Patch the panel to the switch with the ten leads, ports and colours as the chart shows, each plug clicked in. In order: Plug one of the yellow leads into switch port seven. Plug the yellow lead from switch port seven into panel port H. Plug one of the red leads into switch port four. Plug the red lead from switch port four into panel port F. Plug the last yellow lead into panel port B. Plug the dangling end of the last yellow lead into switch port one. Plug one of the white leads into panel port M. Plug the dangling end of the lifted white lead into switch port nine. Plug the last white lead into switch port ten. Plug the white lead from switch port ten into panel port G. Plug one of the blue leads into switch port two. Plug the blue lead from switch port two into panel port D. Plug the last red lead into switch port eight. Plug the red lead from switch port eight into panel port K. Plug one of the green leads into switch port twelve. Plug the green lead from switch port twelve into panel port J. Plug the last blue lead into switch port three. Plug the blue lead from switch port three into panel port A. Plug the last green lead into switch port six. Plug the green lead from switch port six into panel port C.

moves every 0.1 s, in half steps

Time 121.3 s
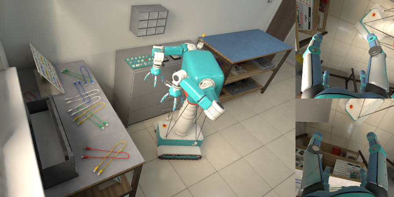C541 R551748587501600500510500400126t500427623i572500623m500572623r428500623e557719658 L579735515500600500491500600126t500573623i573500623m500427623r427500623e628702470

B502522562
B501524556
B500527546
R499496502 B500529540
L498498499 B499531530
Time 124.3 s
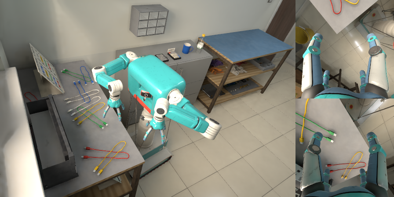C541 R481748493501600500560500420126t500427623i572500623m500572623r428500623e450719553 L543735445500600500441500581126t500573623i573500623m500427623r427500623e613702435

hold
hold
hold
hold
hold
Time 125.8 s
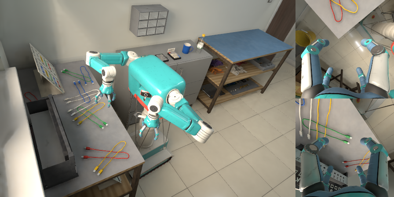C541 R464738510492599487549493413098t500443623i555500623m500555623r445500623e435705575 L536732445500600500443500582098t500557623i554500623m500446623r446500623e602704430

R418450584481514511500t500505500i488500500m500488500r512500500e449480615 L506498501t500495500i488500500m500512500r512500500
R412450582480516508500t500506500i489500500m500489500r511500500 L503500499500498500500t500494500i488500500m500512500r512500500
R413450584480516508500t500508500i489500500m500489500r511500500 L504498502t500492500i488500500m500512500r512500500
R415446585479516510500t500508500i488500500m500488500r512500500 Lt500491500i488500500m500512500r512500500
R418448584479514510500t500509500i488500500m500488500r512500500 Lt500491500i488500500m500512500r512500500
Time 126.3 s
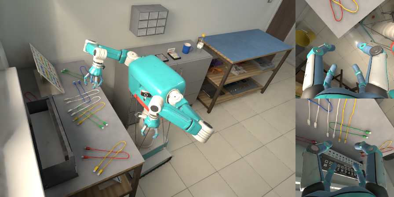C541 R440725532480593470538479410071t500454623i538500624m500538624r462500624e425701608 L536732444500600500442500582070t500546623i537500623m500463623r463500623e603704430

R413448584480514508500t500508500i488500500m500488500r512500500 Lt500492500i488500500m500512500r512500500
R412448586479516507500t500511500i488500500m500488500r512500500 Lt500488500i489500500m500511500r511500500
R417450582479514507500t500512500i494500500m500494500r506500500 L502498501t500488500i494500500m500506500r506500500
R424454576481512506500t500512500i495500500m500495500r505500500 Lt500488500i496500500m500504500r504500500
R434460565482512505500t500505500i497500499m500497499r503500499 Lt500497499i495500498m500505498r505500498
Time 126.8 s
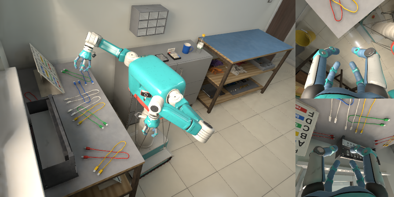C541 R417712554470585456528463411043t500470623i526500624m500526624r474500624e428702638 L536732444500600500442500582042t500530623i526500623m500474623r474500623e603704430

R455470545487508503500t500507497i486500495m500486495r514500495e522494558 Lt500489496i481500493m500519493r519500493
R475482528493504501500t500504500i499500500m500499500r501500500 Lt500497500i499500500m500501500r501500500
R489490513t500507498i492500497m500492497r508500497 Lt500490498i489500496m500511496r511500496
Rt500513496i485500493m500485493r515500493 Lt500501502i509500503m500491503r491500503
Rt500501500i501500500m500501500r499500500 Lt500501501
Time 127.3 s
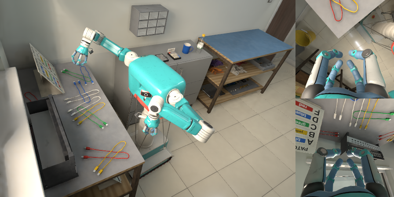C541 R411709559469582452526459412018t500481620i512500618m500512618r488500618e431701647 L536732444500600500442500582028t500523622i518500621m500482621r482500621e603704430

R502498501499500502500t500497502i509500503m500509503r491500503
R502498501
hold
hold
hold
R502496501 L502496501
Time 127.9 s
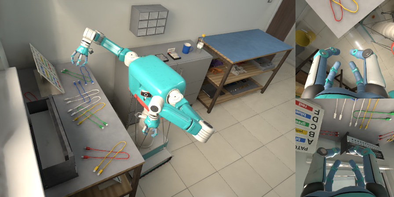C541 R411709559468582452526459413035t500476623i524500623m500524623r476500623e431701647 L536732444500600500442500582036t500525623i525500623m500475623r475500623e603704430

R502494501
L502496501
hold
hold
hold
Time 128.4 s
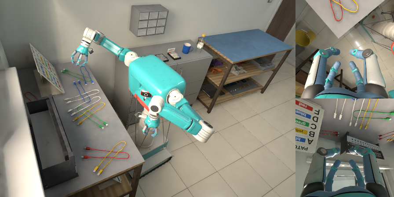C541 R411709559468582452526459413035t500476623i524500623m500524623r476500623e431701647 L537732444500600500442500582036t500525623i525500623m500475623r475500623e603704430

L498498504502500501500
L493500510507502504500
L485502517513504506500
L478502522518504509500e496502498
L471500528523504512500e498500499
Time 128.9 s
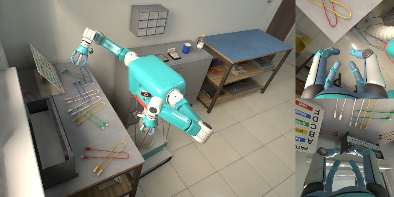C541 R411709559468582452526459413035t500476623i524500623m500524623r476500623e431701647 L532733448495599511444488582036t500525623i525500623m500475623r475500623e602704430

L463496533528502516500e496502498
L459494538533502519500e495506497
L453490541538502521500e493508496
L445484544544498524500e491510496
L438474543547494528500e493508496
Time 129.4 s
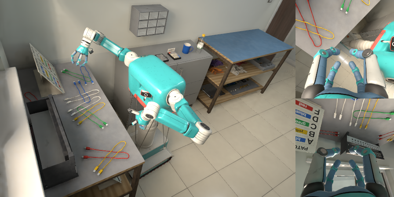C541 R411709559468582452526459413035t500476623i524500623m500524623r476500623e431701647 L518730460476586544451450571036t500525623i525500623m500475623r475500623e600706429

L432464538548490529500e491508496
L428456529551486532500e487510496
L420448518553480533500e491510496
L417442501556474532500e487510496
L414436484556466530500e487510496
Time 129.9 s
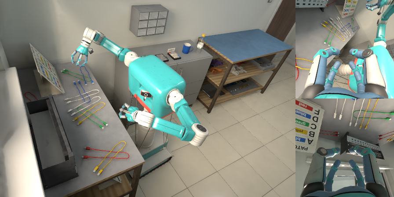C541 R411709559468582452526459413035t500476623i524500623m500524623r476500623e431701647 L496716465445546570462412528036t500525623i525500623m500475623r475500623e596708428

L410438460557458529500e487512496
L411442436554452527500e487514496
L413454410554444522500e487516496
L419470388552440517500e488512496
L428486388540438513500e484508496
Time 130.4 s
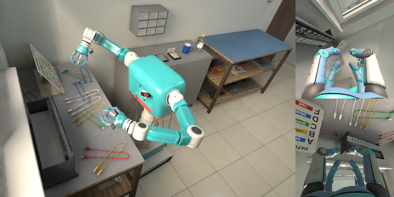C541 R411709559468582452526459413035t500476623i524500623m500524623r476500623e431701647 L472704442410501544483407468036t500525623i525500623m500475623r475500623e592712426

R502498501 L435498416519444512500e473510496
L438512440503448508500e466506496
L444524450495450502500
L456532454492450494500e468502497
L464546455489452486500
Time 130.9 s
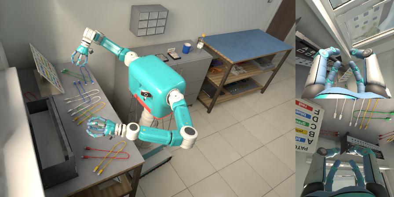C541 R411709559468582452526459413035t500476623i524500623m500524623r476500623e431701647 L457711424400499498502406465036t500525623i525500623m500475623r475500623e583713425

L474558458487454478500e469498500
L482560464485456472500e466500501
L487568473485462463500e458494504
Re502496501 L493570483481468457500e457486505
L503568490479472452500e456484507
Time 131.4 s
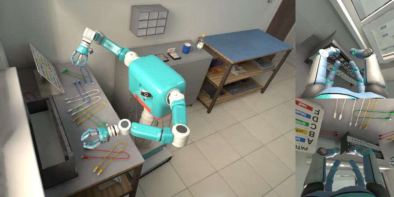C541 R411709559468582452526459413035t500476623i524500623m500524623r476500623e431700647 L453730415411526462481404478036t500525623i525500623m500475623r475500623e573711426

L512568495481476448500e461488507
L520560501483482449500
L525556504483486449500
L530548506485488450500
L532542507487492451500
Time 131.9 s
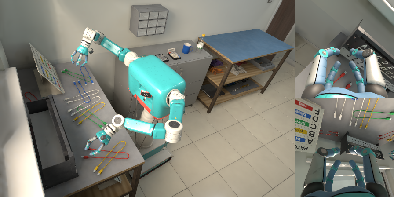C541 R411709558468582452526459413035t500476623i524500623m500524623r476500623e431701647 L460747415438555444441421487036t500525623i525500623m500475623r475500623e563707428

L534534508487494455500
L534526508488496461500
L531520509491496464500
L525514508495498470500
L520510505495498478500
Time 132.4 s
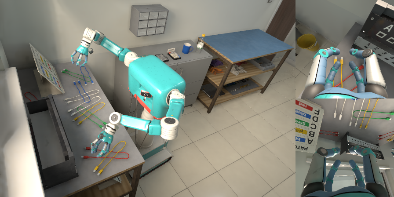C541 R411709558468582452526459413035t500476623i524500623m500524623r476500623e431701647 L468754417461567437418444491036t500525623i525500623m500475623r475500623e558704431

L516504504496498485500
L510500503497500492500
hold
L502498501
hold
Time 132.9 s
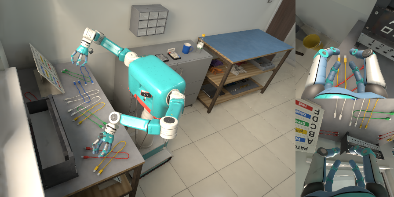C541 R411709558468582452526459413035t500476623i524500623m500524623r476500623e431701647 L469755417464568436415448492036t500525623i525500623m500475623r475500623e557703431

hold
R502498501 L502514501501500498500
R502498501502500501500 L502532501
L502548501
L502554501
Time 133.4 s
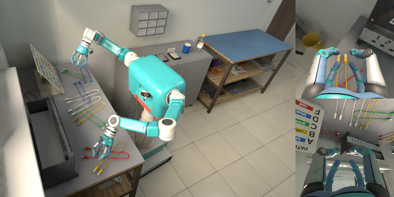C541 R411709558468582453526460412035t500476623i524500623m500524623r476500623e431701647 L470763417465569436414449492036t500525623i525500623m500475623r475500623e556706431

L502548501
L500534500500498500500
L500516500
L501502503
R502498501
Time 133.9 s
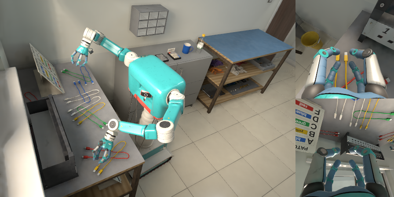C541 R411709558468582453526460412035t500476623i524500623m500524623r476500623e431701647 L470770417466569436415449491036t500525623i525500623m500475623r475500623e554711430

hold
hold
hold
hold
hold
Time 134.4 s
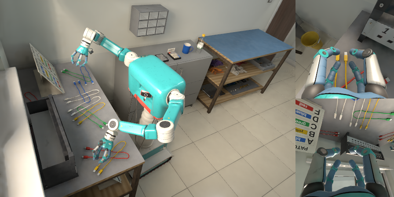C541 R411709558468582453526460412035t500476623i524500623m500524623r476500623e431701647 L470769417466569436415449491036t500525623i525500623m500475623r475500623e554711431

hold
R501496503
hold
L502498501
hold
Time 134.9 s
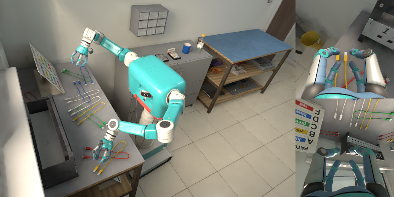C541 R411709559468582453526460412035t500476623i524500623m500524623r476500623e431701647 L470770417466569436415449491036t500525623i525500623m500475623r475500623e554711430

hold
L499504497500494500500
L496512494500484500500
L492522489498470499500
L488530487499462502500
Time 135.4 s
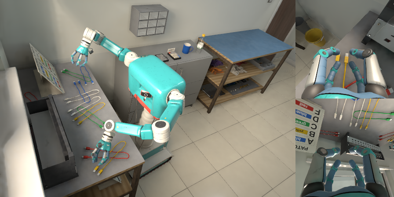C541 R411709559468582453526460412035t500476623i524500623m500524623r476500623e431701647 L468774415476568431417449478036t500525623i525500623m500475623r475500623e549713432

L489536486499458502500
L490536484500460500500
L492532489500470500500
L494526495500480500500
L499524497500490500500
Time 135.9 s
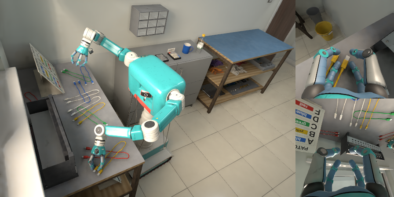C541 R411709559468582453526460412035t500476623i524500623m500524623r476500623e431701647 L466783412496568427427449455036t500525623i525500623m500475623r475500623e537722439

L500520500497500501500
L504512502497520501500
L506502505500540500500
L508500506500548500500
L507498508500548500500m500498501
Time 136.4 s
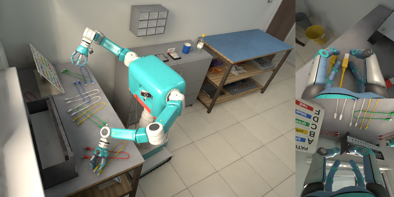C541 R411709559468582453526460412035t500476623i524500623m500524623r476500623e431701647 L467786413476568430418448478035t500525623i525500623m500477622r476500623e543722435

L505498507500540500500
L504498504500528500500m500497501
L502498501500514500500
L502498501t500496500i496500500m500502501r503500501
L502500501m500503500r504500500
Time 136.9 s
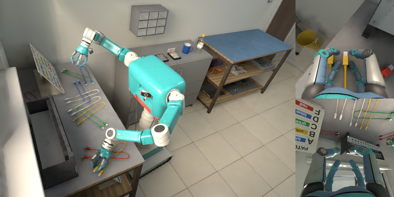C541 R411709559468582453526460412035t500476623i524500623m500524623r476500623e431701647 L467786414465568435415448492032t500523623i523500623m500478623r477500623e550720431

L502502501t500495500i495500500m500504500r504500500
L501502503t500495500i495500500m500504500r505500500
L501504503t500496500i495500500m500504500r504500500
L501504503t500495500i495500500m500503500r504500500
L501504503t500495500i495500500m500498501r499500500
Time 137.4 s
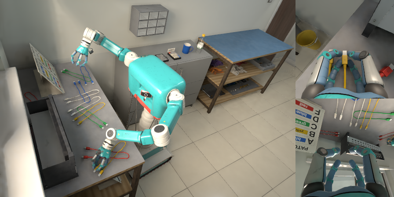C541 R411709559468582453526460412035t500476623i524500623m500524623r476500623e431701647 L467786414465568435415448492020t500516623i517500623m500483623r483500623e550720431

L502506501i495500500
Lt500495500i495500500
L502506501t500495500i495500500
Lt500495500i495500500
Lt500495500i494500500
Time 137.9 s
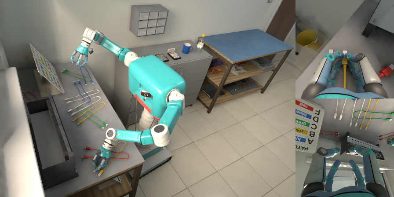C541 R411709559468582453526460412035t500476623i524500623m500524623r476500623e431701647 L467786414465567435415448492012t500509623i510500624m500483622r483500622e550721431

Lt500495500i494500500
Lt500495500i494500500
Lt500495497i491500495m500505498r505500498
Lt500485489i477500483m500520489r520500489
L502502501t500477480i466500468m500532477r532500477
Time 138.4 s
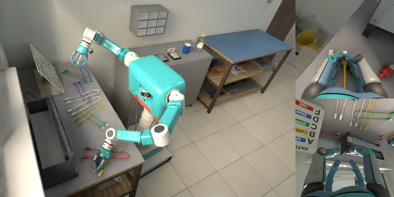C541 R411709559468582453526460412035t500476623i524500623m500524623r476500623e431701647 L467786414465567435415448492008t500506623i507500624m500485622r484500622e550721431

L503492504t500474478i463500463m500534473r535500473
L503480504t500477481i464500465
L502460501t500479483i465500466
L500444500t500484488i471500475m500527481r529500480
L502448501t500486490i473500479m500524484r526500484
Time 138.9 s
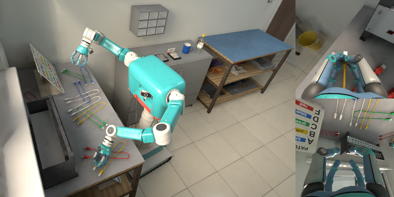C541 R411709559468582453526460412035t500476623i524500623m500524623r476500623e431701647 L467778414465568435415448492003t500502620i506500623m500486621r484500622e551717431

L501462503
L502478501
hold
hold
hold
hold
